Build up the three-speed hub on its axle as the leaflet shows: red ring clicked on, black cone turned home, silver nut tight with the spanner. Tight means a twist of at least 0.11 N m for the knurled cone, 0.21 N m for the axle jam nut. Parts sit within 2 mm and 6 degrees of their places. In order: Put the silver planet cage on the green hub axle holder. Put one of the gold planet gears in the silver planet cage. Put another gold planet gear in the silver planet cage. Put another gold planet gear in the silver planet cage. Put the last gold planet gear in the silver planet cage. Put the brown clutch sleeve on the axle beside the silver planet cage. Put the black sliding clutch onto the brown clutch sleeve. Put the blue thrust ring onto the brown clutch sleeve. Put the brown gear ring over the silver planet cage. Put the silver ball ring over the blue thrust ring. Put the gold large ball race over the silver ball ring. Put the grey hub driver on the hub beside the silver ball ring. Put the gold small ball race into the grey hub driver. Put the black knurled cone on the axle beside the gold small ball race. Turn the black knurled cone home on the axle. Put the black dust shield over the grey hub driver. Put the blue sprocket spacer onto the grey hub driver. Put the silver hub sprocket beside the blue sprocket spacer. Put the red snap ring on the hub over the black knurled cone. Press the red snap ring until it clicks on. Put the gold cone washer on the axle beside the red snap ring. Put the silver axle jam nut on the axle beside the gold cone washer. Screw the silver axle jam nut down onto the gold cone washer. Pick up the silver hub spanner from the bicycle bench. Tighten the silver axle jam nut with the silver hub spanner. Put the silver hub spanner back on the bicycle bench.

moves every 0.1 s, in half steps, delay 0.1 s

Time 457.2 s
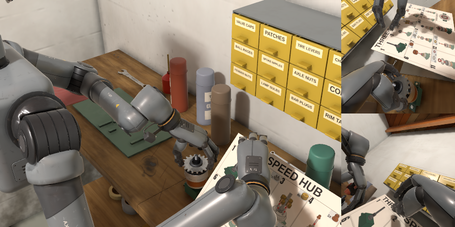C533 R541662450516556581509417556013t517532624i525561624m506561624r486561621e452684386 L509690478501600508400501508061t517488623i527412625m506410625r486457556e425656544

Lt500501500i500499500m500498500
Lt500502500i500498500m500498500
Lt500502500i500498500m500497500
Lt500503500i500497500m500498500
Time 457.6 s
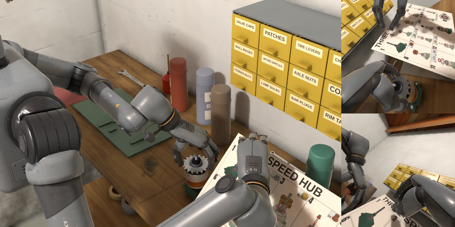C533 R541662450516556581509417556013t517532624i525561624m506561624r486561621e452684386 L509690478501600508400501508065t517490623i528410624m506408625r486457556e425656544

Lt500504500i500499500m500500499r500501502
L500496500t500505500i500501500m500502500r500501505
L500476500i500502500m500504500r500501505
L500454500i500502500m500503500r500501505
L500442500r500501505
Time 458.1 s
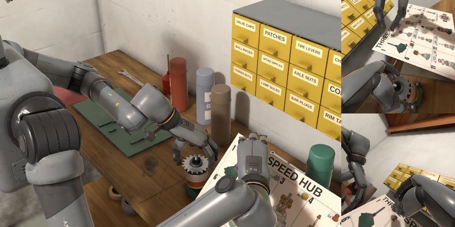C533 R541662450516556581509417556013t517532624i525561624m506561624r486561621e452684386 L509687478501600508400501508070t516495623i528409624m506408625r487458560e425655544

L499440499r500501504
L499450499r500501504
L500466500
L500484500
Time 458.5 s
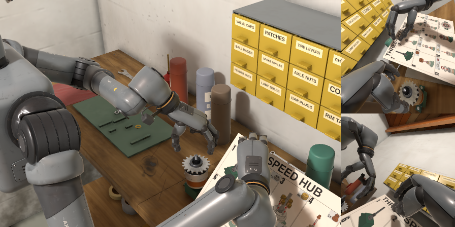C533 R541661450516556581509417555013t517532624i525561624m506561624r486561621e452684386 L509675478501600508400501508070t516496623i528410624m506410624r487459565e428651544

hold
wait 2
Lt500502501i500498501m500505499
Lt501507501i501493501m500522491
Lt500512500i501488500m500541470
